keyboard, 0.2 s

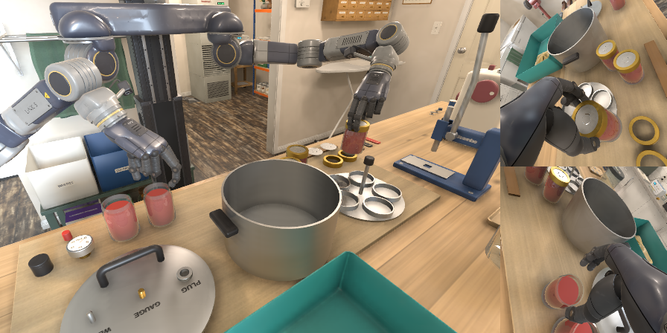R -209 316 495, -1 100 0, 98 1 -18, 72, tips 15 4 125, 24 90 125, 6 90 125, -10 40 66, -21 39 59. L 309 270 717, 0 100 1, 59 -1 81, 58, tips 14 -9 124, 24 -82 125, 7 -82 126, -10 -43 56, -22 -41 51. Base. Camera 450, 0 50 86, 100 0 0

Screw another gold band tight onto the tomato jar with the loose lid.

L> d47 f24 w12 q10 x15 thumb 1 -1 0 middle -1 0 -1
